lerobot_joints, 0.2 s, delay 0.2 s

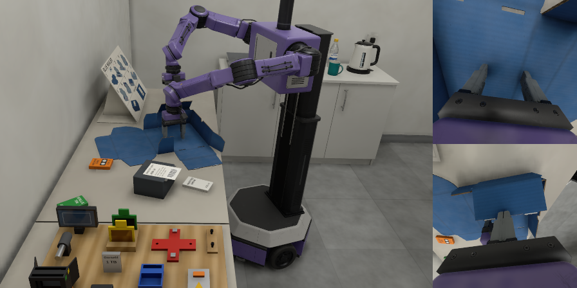R joints 107 25 62 89 -45 -73 -19, 527 -52 148, -1 19 -98, -100 -7 -1, 0. L joints 90 10 60 67 -57 -74 -14, 559 49 15, 0 0 -100, 100 4 0, 70. Torso joints 749. Base. Camera 956 1496 793, -34 -81 -47, -93 36 6
{"right_j1.pos": 107.2, "right_j2.pos": 25.0, "right_j3.pos": 62.3, "right_j4.pos": 89.0, "right_j5.pos": -45.5, "right_j6.pos": -72.9, "right_j7.pos": -19.2, "right_grip.pos": 0, "left_j1.pos": 89.7, "left_j2.pos": 10.4, "left_j3.pos": 60.4, "left_j4.pos": 66.7, "left_j5.pos": -56.8, "left_j6.pos": -74.2, "left_j7.pos": -13.7, "left_grip.pos": 74, "t1.pos": 749.4, "forward.pos": 0.0, "left.pos": 0.0, "turn_left.pos": 0.0}

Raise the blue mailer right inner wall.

{"right_j1.pos": 109.0, "right_j2.pos": 20.7, "right_j3.pos": 60.9, "right_j4.pos": 87.8, "right_j5.pos": -44.6, "right_j6.pos": -75.5, "right_j7.pos": -15.5, "right_grip.pos": 5, "left_j1.pos": 92.9, "left_j2.pos": 13.4, "left_j3.pos": 59.8, "left_j4.pos": 71.2, "left_j5.pos": -56.0, "left_j6.pos": -74.5, "left_j7.pos": -11.8, "left_grip.pos": 74, "t1.pos": 748.4, "forward.pos": -0.1, "left.pos": 0.0, "turn_left.pos": 0.0}
